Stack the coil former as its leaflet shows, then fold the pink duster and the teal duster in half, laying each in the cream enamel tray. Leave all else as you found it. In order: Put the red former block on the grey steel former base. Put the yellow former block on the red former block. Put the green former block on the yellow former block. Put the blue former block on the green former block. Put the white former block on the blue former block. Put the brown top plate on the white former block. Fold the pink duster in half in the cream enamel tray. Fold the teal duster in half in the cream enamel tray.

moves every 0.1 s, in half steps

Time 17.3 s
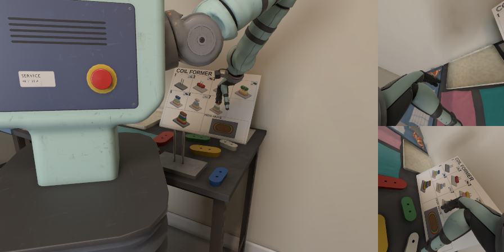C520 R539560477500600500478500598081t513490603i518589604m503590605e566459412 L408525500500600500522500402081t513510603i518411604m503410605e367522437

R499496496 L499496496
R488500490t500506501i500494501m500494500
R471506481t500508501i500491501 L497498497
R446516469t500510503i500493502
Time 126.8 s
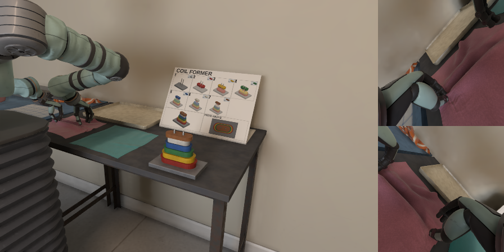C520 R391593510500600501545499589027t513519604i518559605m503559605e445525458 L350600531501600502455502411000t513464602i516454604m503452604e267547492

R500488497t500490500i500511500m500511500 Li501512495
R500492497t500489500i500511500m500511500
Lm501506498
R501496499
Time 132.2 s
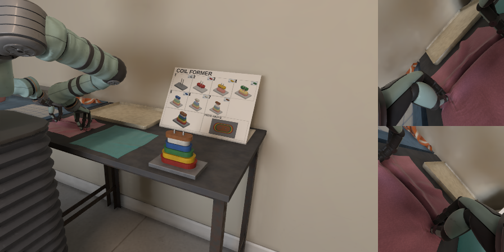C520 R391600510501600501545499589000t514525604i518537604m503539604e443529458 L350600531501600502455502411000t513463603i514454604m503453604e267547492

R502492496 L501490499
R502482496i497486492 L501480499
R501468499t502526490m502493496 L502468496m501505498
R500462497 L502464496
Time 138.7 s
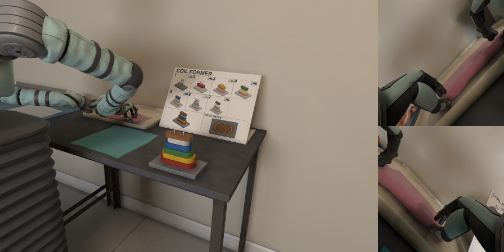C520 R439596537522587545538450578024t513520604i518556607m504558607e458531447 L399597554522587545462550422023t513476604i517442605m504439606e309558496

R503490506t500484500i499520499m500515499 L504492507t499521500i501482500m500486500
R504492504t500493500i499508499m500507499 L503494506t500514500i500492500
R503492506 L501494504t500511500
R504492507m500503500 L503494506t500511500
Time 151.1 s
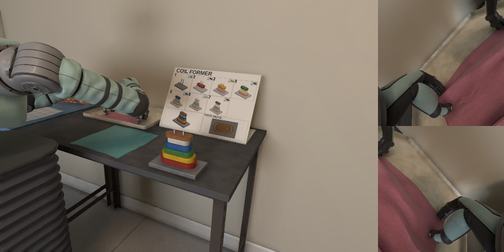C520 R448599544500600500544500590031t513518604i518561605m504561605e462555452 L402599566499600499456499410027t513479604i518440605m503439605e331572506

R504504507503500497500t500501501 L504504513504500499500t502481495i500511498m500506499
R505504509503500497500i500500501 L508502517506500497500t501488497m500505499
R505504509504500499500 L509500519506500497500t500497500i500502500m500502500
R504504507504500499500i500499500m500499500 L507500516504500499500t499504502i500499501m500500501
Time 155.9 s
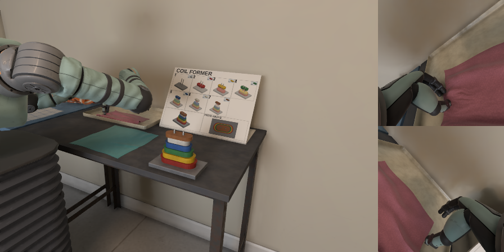C520 R450587545502600503544496590052t513507605i518571605m503572605e464551452 L397599565500600497503497400015t513473603i518447604m503444605e335572505

R499496499 Lt500501501i500500501
Li500499501
L499502501t499502501i500498501
L503502506i500499501
L505502509500502500500t500502500i500498500
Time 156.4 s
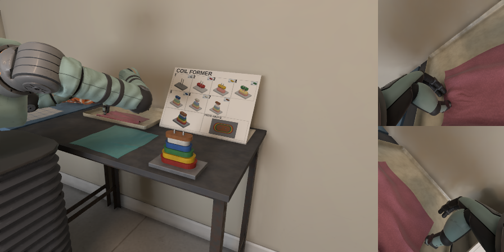C520 R450587544502600503544496590052t513507605i518571605m503572605e464551452 L397599566500600497503497400017t512475604i518447605m503444605e335571505

L505502509500504500500t500503500i500496500m500498500
L504504507t501506501i500492501m500496501
L503502506500502500500t501507501i500492501m500495501
L503502503500506500500t501507501i500491501m500495500
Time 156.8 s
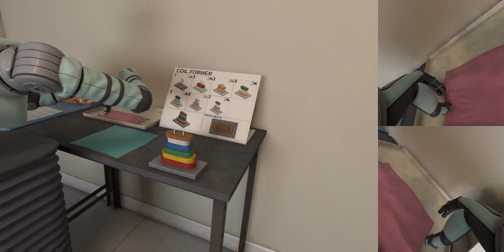C520 R450587545502600503544496590052t513507605i518571605m503572605e464551452 L399599568500600497501497400026t512480604i517442605m503440605e336569507

L500504500500510500500t501508500i500491501m500495500
L497504497500510500500t501507500i500491501m500496500
L497504494500510500500t501509500i501489500m500496500
L496504493500510500500t501508500i501489500m500496500
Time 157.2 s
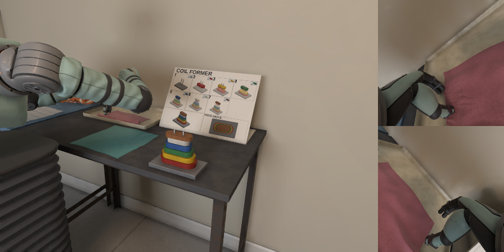C520 R450587544502600503544496590052t513507605i518571605m503572605e464551452 L398599567500600497493497400039t513487604i517436605m503435605e334570507

L496504493500508500500t501508500i501488500
L496502496500508500500t500508500i500488500m500495500
L496502496500508500500t500507500
L496504496500508500500t499508499i500490499m500494500
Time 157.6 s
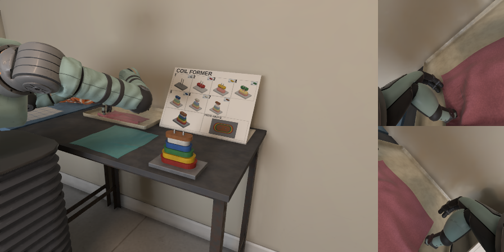C520 R450587545502600503544496590052t513507605i518571605m503572605e464551452 L398599567500600498488498401052t514494604i518427605m503431605e332571507

L494502494500506500500
L496502493499506501500t499507499i500492499m500494500
L497502494499506501500i500495500m500494500
L497502494499506499500t499505500i500495500m500492500
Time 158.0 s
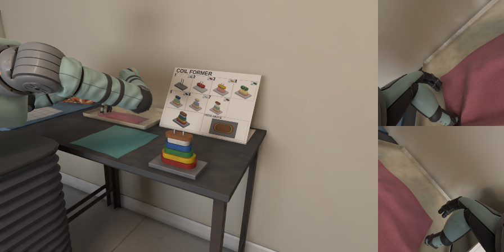C520 R450587545502600503544496590052t513507605i518571605m503572605e464551452 L397599566499600499484498401064t513500603i518420604m503426604e331572507

L497502494499506499500i500497501m500493501
L496502496500506500500t500504501i500497501m500491501
L496502496500506500500i500499500
L496502496t500501500i501501500
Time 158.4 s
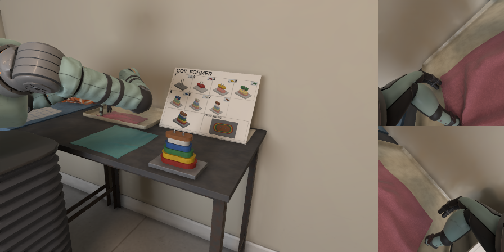C520 R450587545502600503544496590052t513507605i518571605m503572605e464551452 L397599565500600499480499402072t513503604i518417605m503420605e329573507

Lt500494501i500503501m500502501
Lt500484501i500509502m500507500
Lt501475500i499515502m500510500
Lt501474499i499516501m500511500
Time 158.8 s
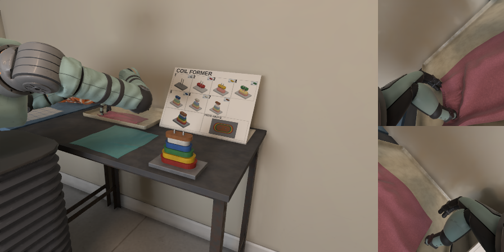C520 R450587545502600503544496590052t513507605i518571605m503572605e464551452 L397599565500600499480499402050t513489605i517425607m504427605e329573507

Lt501480497i500514499m500508499
Li500512498m500509499
Lt500498498m500509499
Lt500501500i500506499m500509500
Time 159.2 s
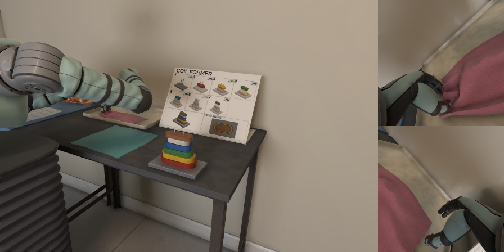C520 R450587545502600503544496590052t513507605i518571605m503572605e464551452 L397599565500600499480499402025t513474603i517437605m504437604e328573507

Lt500504501i500503500
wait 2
Lt499502501
Lt499502501
Lt500503501i501500500
hold
L499500496
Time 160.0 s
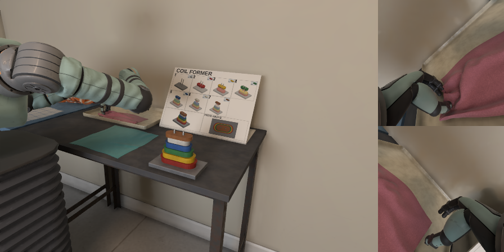C520 R450587545502600503544496590052t513507605i518571605m503572605e464551452 L397599565500600499480499402025t513477604i518438605m504442604e329573507

L500494497m500501501
L500482497500504500500
L502470496500506500500
L503458494501510499500t500503500i500501500m500496500
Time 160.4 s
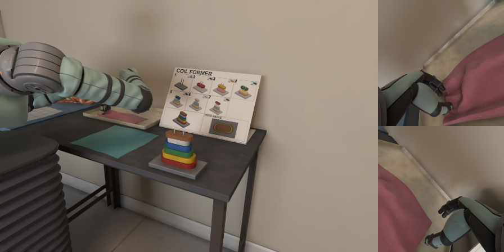C520 R450587545502600503544496590052t513507605i518571605m503572605e464551451 L397596565500600498478498403027t513480604i518438605m504443605e329572507

L504454493503512500500t500509500i499495500m500490500
L506460494501510501500t500514500i500489500m500487500e502484514
L504472496500508500500t500517500i500484500m500483500
L500484497i500488500
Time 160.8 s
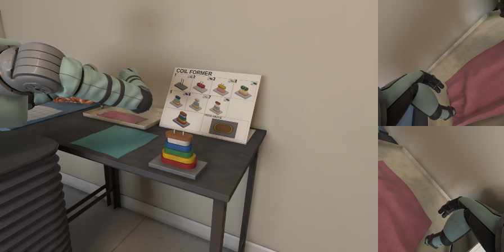C520 R450587545502600503544496590052t513507605i518571605m503572605e464551452 L398588564500600500470500405050t513492605i518429605m504430606e329570509

L500492497501502499500
hold
L499498499500500500500
hold
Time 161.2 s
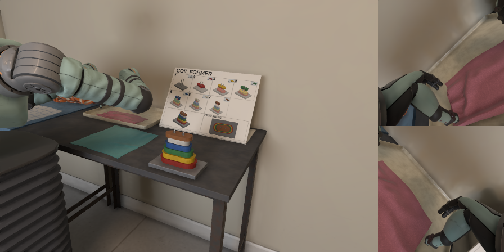C520 R450587545502600503544496590052t513507605i518571605m503572605e464551452 L399588564500600500469500405064t513499604i518422605m504422605e329570509

R499496496t500498500i500503500m500503500 L499496496t500502500i500499500m500499500
R501492480t500492500i500509500m500509500 L500488486t500503500i500497500m500497500
R502486462500502500500 L505476473500502500500
R506478431 L513460449500504500500
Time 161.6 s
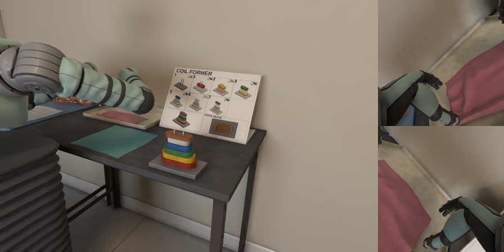C520 R451586541502600503544496590065t513501605i518578605m503578605e467552449 L399585561500600500469500405069t513502604i518420605m503420605e330571508

R510472403499502501500e553500433 L519446427500506500500
R511474384e557494421 L522444413500506500500e526500487
R512482376 L524450403500508500500e518490499
R512490376496502501500 L525466396500508500500e513488505
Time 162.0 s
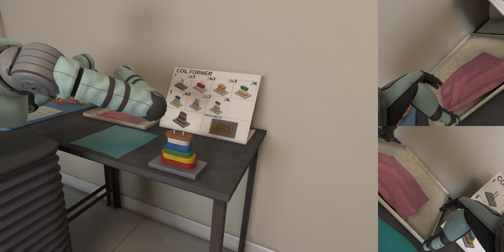C520 R453581517502600504545496589069t513499605i518580605m503580605e479551430 L404574543501600501464501407070t513502604i518419605m503419605e335572505

R512496376 L528482390499508501500e511486509
R510504374496502501500 L527498389499508501500e510482513
R510508374496502501500 L525512390499508501500e511486509
R508514390496502501500 L525526393499508501500e511480512
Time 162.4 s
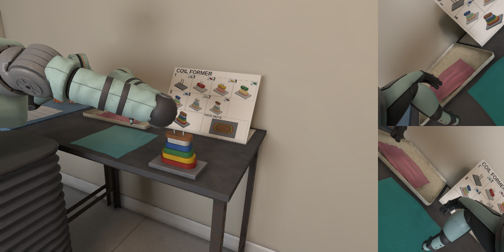C520 R456582489501600502546497589069t513498605i518580605m503580605e488547406 L410574519500600501459501409070t513502604i518419605m503419605e337569506

R505524412 L524540397497508500500e511480512
R503524445 L518548417497508500500e511488506
R501520475 L513550438e510502493
R499512493 L508540462497502500500
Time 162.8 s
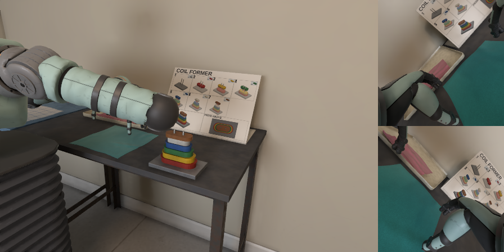C520 R457588476500600501547499588069t513498605i518580605m503580605e488544393 L415584500500600501454501411070t513502604i518419605m503419605e340567507

L502524482499502499500
L497510491
hold
hold
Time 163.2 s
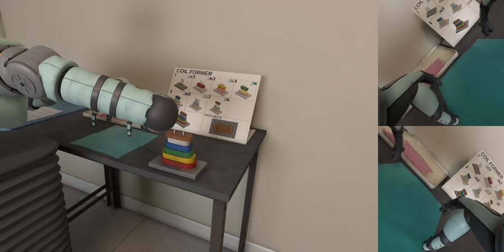C520 R457588476500600501547499588069t513498605i518580605m503580605e488544393 L415588498500600501453501412070t513502604i518419605m503419605e339568506

R499496499
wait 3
R494496500
L497496500
hold
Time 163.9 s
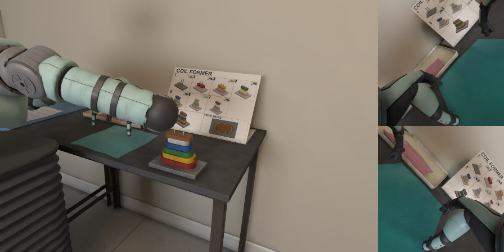C520 R456588476500600501547499588069t513498605i518580605m503580605e488545393 L415588498500600501453501412070t513502604i518419605m503419605e339568506

hold
R499506499 L496506498
R497518500 L493518498
R497530500 L493530498
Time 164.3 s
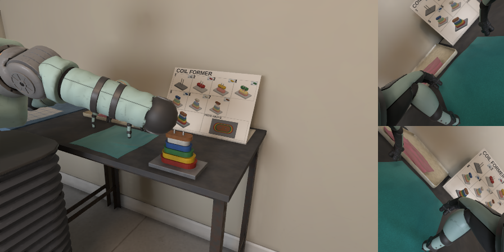C520 R456591476500600501547499588069t513498605i518580605m503580605e488546393 L415591498500600501453501412070t513502604i518419605m503419605e338569506

R497538500 L493538498
R497536500 L494538500
R496528498 L497530500
R499516499 L496518498
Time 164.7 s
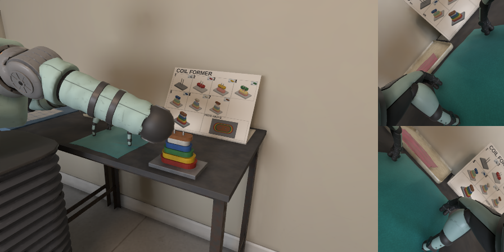C520 R456599476500600501547499588069t513498605i518580605m503580605e486551392 L414599498500600501453501412070t513502604i518419605m503419605e336571506

R499508499 L496508498
hold
hold
Rt500499499
hold
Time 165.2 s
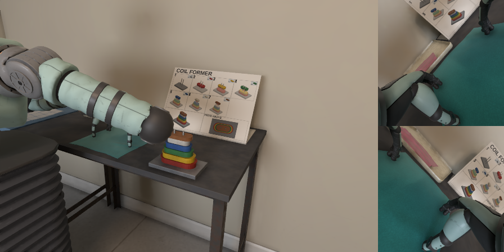C520 R456600476500600501547499588070t513498605i518580605m503581605e486552392 L414600498500600501453501412070t513502604i518419605m503419605e335571505

Lm500501500
L499498499499500501500
R497500500 L499500499
hold
Rt500500501
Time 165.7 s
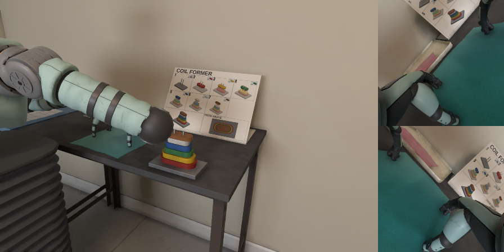C520 R456600476501600501547499588070t513498604i518580605m503580605e485552392 L414600498500600501453501412070t513502604i518419605m503419605e335571505

hold
hold
Rt500503500i500497500m500497500 Lt500497500i500504500m500504500
Ri500495500m500495500 Lt500494500i500506500m500506500
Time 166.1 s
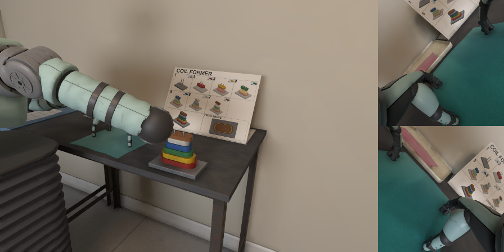C520 R456600476500600501547499588069t513498605i518579605m503580605e486552392 L414600498500600501453501412068t513501604i518421605m503419605e335571505

Li500506500
Rt500505500i500495500m500495500 Lt500494500i500506500
Ri500495500m500495500 Lt500494500i500506500m500506500
Rt500505500i500495500m500495500 Lt500494500i500506500
